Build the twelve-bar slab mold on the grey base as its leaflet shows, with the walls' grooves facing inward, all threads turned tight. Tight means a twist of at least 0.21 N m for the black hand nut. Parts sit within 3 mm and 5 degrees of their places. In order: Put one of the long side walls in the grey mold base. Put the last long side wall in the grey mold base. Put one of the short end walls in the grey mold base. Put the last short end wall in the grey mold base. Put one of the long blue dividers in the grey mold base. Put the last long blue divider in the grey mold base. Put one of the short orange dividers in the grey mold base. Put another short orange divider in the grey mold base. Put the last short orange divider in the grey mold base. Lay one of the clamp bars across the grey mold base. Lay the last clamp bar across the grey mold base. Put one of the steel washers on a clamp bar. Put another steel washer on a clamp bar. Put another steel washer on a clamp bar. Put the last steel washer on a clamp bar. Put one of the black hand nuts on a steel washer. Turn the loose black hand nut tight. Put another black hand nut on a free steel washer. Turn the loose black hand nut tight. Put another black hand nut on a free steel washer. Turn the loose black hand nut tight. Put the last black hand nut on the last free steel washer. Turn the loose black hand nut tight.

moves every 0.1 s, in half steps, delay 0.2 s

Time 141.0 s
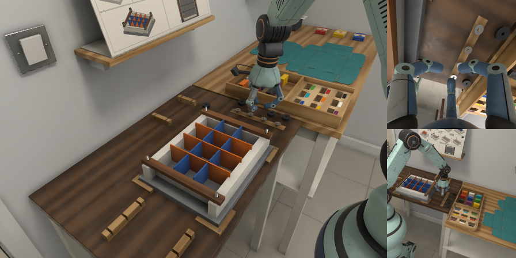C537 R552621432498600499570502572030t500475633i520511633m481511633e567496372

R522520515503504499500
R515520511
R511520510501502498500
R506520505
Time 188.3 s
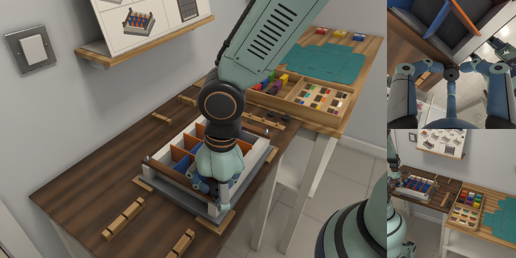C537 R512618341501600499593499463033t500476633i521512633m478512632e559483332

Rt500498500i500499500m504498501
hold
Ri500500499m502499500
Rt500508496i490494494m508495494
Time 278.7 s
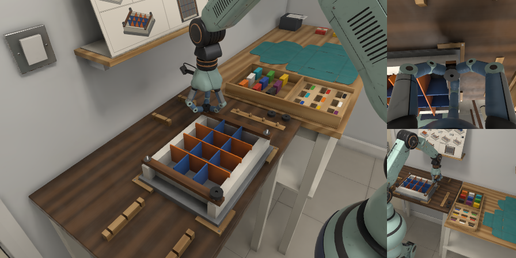C537 R509619426501600500593499536022t500481631i519507631m489514631e549504370

Rt500513492i479494487m512480486
Rt500505498i493497497m505494497
Rt500499500i502498500m500501500
Rt500497500i503500500m498502500
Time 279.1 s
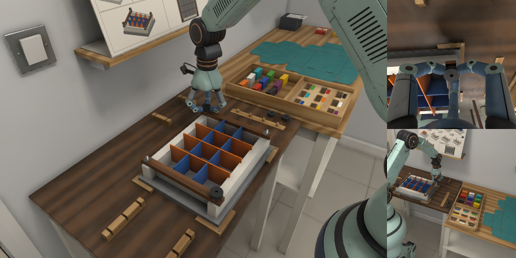C537 R509619426501600500593499536022t500480631i518508631m489514631e549504370

Rt500495499i504501499m496502499
Rt500494500i505504500m491502500
Rt500494501i503505501m488500501
Rt500498501m490498501
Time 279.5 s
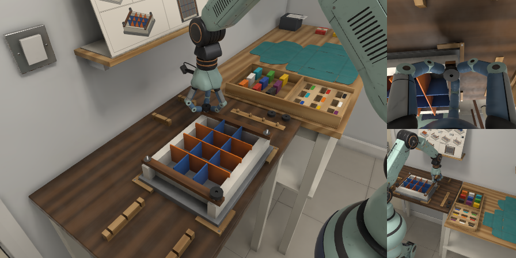C537 R508619426501600500594499535030t500476631i522508631m486517631e549504370

Rm495497501
Rm499498500
R500496500i500501500
R500476500m501499500
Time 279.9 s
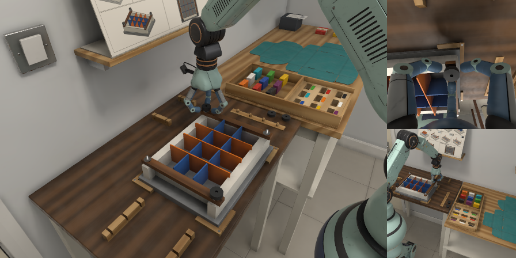C537 R508619426501600500594499535039t500473632i524513632m476515632e549504370

R508458502502498501500
R543468507503490504500
R578488512505482504500
R601508516504476506500
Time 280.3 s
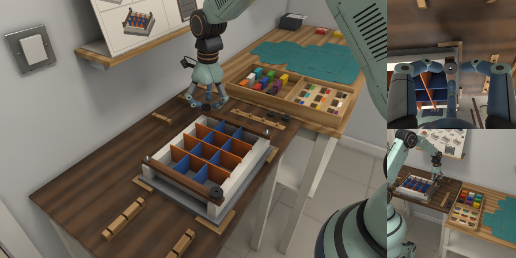C537 R510613426500600501593499536038t500473632i524514632m477514632e550501368

R609520518506474507500
R611526519506472505500
R609526518506472505500
R611528517508474506500
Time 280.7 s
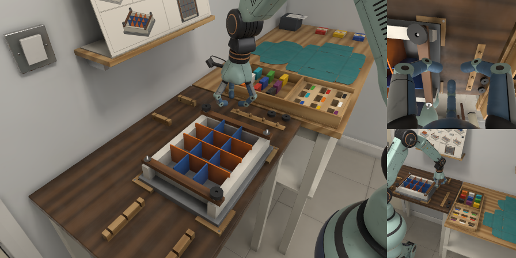C537 R532616430495600504585502553038t500473632i524514632m477514632e560496367

R611526517509474504500
R610526516509472504500
R607526517509474504500
R611528519510474502500
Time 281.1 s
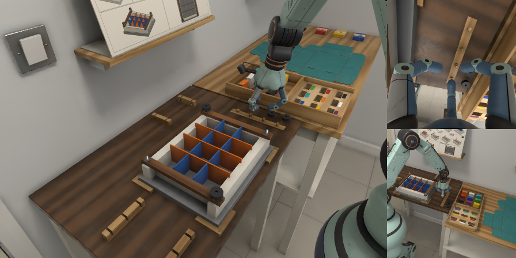C537 R556621434489599508572503569038t500473632i524514632m477514632e570494371

R602530517510474502500
R568538510506482501500
R533542505503492499500
R512528503
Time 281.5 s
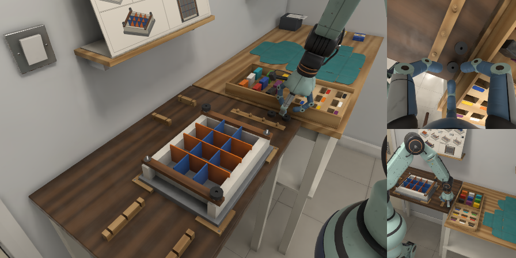C537 R578628437483598512558500581038t500473632i524514632m477514632e581497377

hold
hold
R499500497
hold
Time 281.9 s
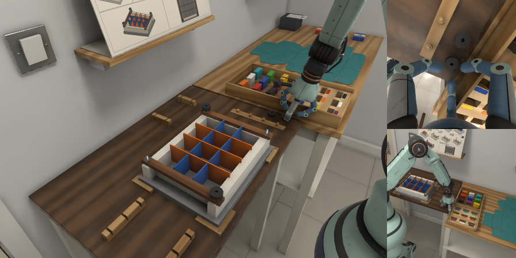C537 R581633438483598512557500582038t500473632i524514632m477514632e584500381

R497500501
R489506504
R480514506499500502500
R485522504
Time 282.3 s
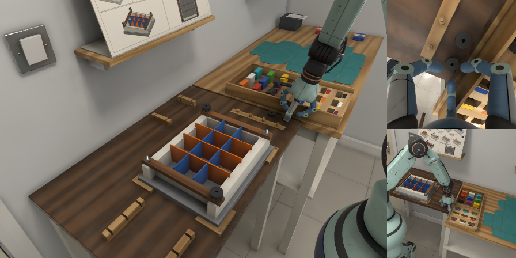C537 R580633438483598512557499582038t500473632i524514632m477514632e583500381

R495526502
R500518500
hold
hold
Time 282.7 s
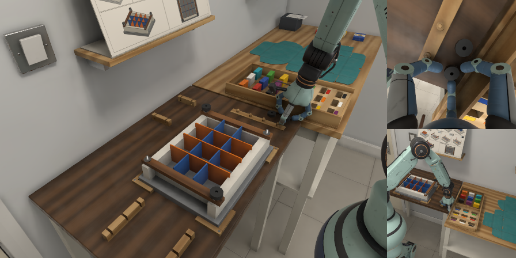C537 R578638438483598512557500582038t500473632i524514632m477514632e582503384

hold
Rt500505500i496498500m504498500
hold
Ri496498500m504498500
Rt500503500i496498500m504497500
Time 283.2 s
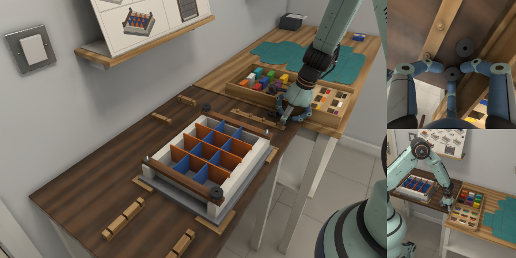C537 R578638438483598512557500582035t500475632i522513632m478513632e582503384

Ri496498500m504497500
Rt500503500i496497500m504497500
Rt500499500i498499499m502499499
Rt500502498i495497497m505498497
Rt500505496i492496494m508496494
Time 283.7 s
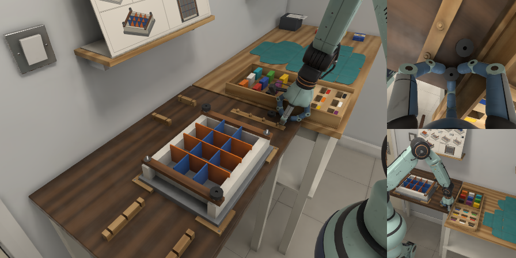C537 R578638438483598512557500582026t500479633i518511633m482510633e582503384

Ri492495494
R500494500i492496495m508496495
R500486500
R493476490500498500500t500503498i494498497m506497496
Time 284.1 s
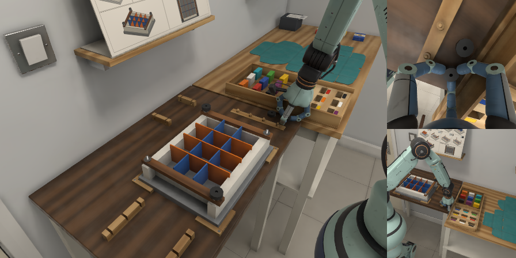C537 R578638438483598512557500582024t500479631i517509631m483510632e582503384

R483470474500496500500t500502499i496498498m505497497
R468462454500492500500
R455456435500488500500
R450452423500486500500t500503499
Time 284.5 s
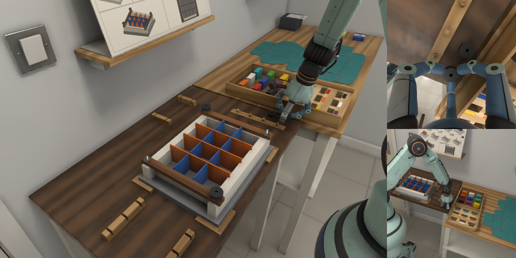C537 R575632434482598512555500584025t500479631i517510631m483509632e581500380

R447450420500486500500t500504498i494497497m506497496
R445450419498486499500t500505498m507496496
R447450420497486501500i493497497
R449450421497484501500m508496496
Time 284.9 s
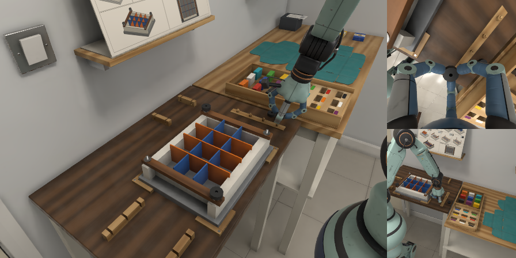C537 R564621418482598511546499589025t500479631i517510631m483509632e577489365

R447450420499484502500
R455472435499488502500m508496495
R471504458498492499500
R485518480
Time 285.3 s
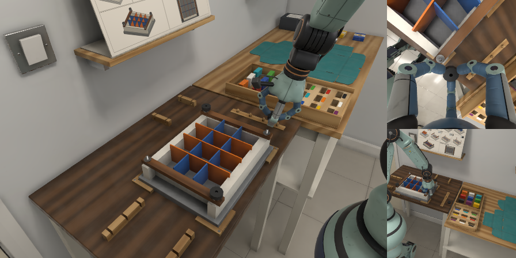C537 R553611400480598509536499593024t500479632i517510631m483509632e576481345

R494512493
R500502500499500502500
R500500500
R500500500
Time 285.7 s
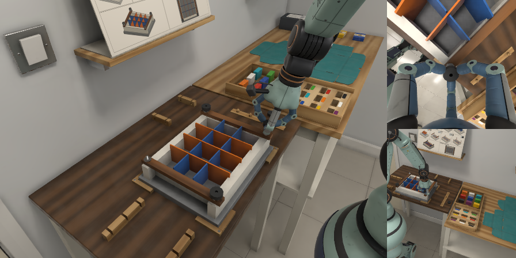C537 R550613396481598508534499594024t500479632i517510631m483509632e575481343

hold
R500502500498500499500
R499504502497500496500
R501508503496500494500
R501508503496500494500
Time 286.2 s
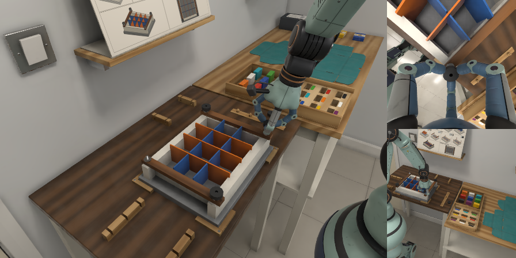C537 R550613396480598507534500594024t500479632i517510631m483509632e575481343

R499506502498500495500
R498506499499500497500
R500506500
R500506500
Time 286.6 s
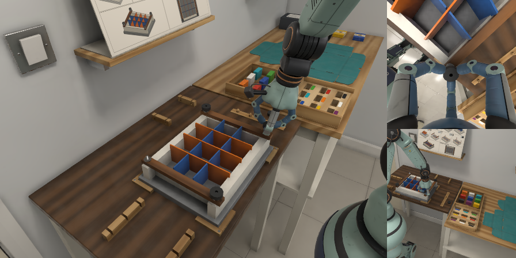C537 R550615397485599505534501594024t500479632i517510631m483509632e573482346

R500506500
R500506500
R500504500
R500502500
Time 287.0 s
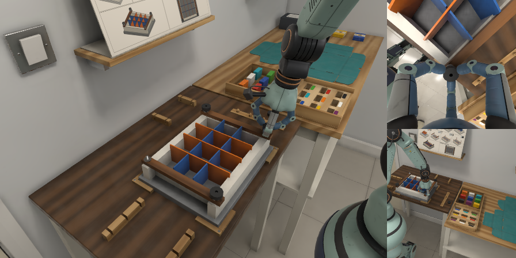C537 R550616397485599505534501594024t500479632i517510631m483509632e573482347

hold
hold
R500504500
R500508500
hold
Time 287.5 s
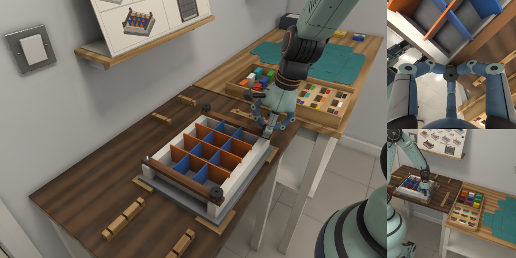C537 R550617397485599505534501594024t500479632i517510631m483509632e573482347

Ri494496497m507495496
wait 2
Rt500502499i497498499m504497498
Rt500501500i499500500m501500500
Rt500498500i502501500m498501500
Rt500496500i503502500m497502500
Rt500496500i503502500m497502500
hold
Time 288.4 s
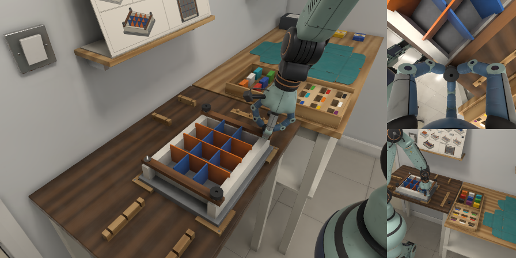C537 R550618397485599505534501594027t500478632i519510632m482510632e572483348

Rm498501500
Rt500499501i501501501m498501501
Rt500499501i501501501
hold
R500500500504476497500i501501500m499501500
R500500500510434493500
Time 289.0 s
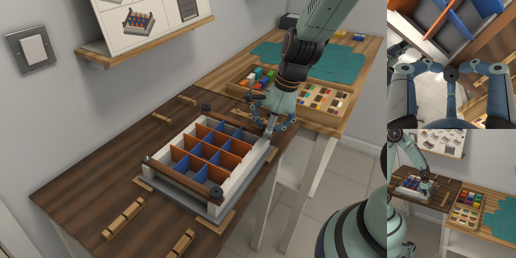C537 R550618397485599505534501594035t500474632i522512633m478512633e572483348

R500500500512406493500
R500500500511398490500
R500500500511396490500
R500502500511394492500
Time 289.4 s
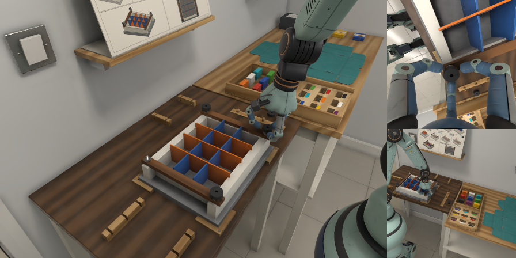C537 R550618397487599504482494598036t500474632i523513632m477513632e572483348

R500500500511394492500
R500500500511394492500
R498500499508394493500
R500500500508396493500
